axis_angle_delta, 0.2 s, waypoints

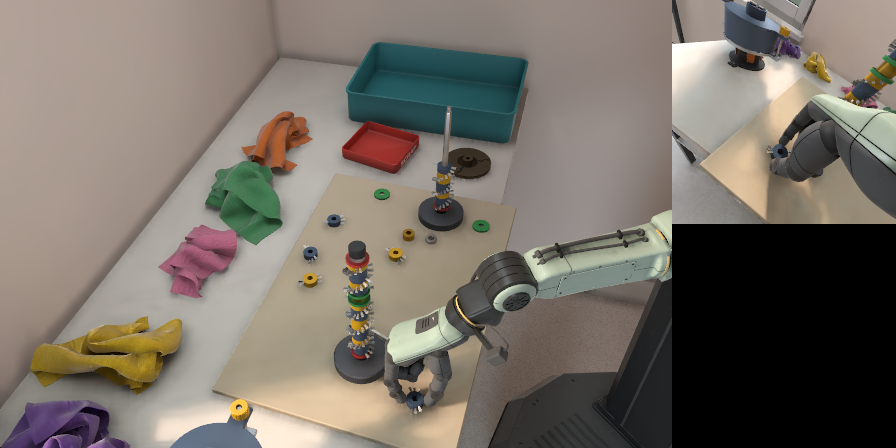R 514 -132 32, 12 15 -98, 77 -63 0, 15, tips 20 30 149, 21 76 150, 8 52 90, -13 49 80. Camera 879 333 960, -34 -65 -68, -86 50 -5

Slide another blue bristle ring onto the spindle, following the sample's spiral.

position: 0.1 -0.1 0.0; rotation: -0.52 -0.46 -0.72 0.4; gripper: 0.0; thumb: 0.0 0.6 -0.1; index: 0.0 -0.3 0.0; middle: 0.0 0.0 -0.2; ring: 0.0 0.0 0.0
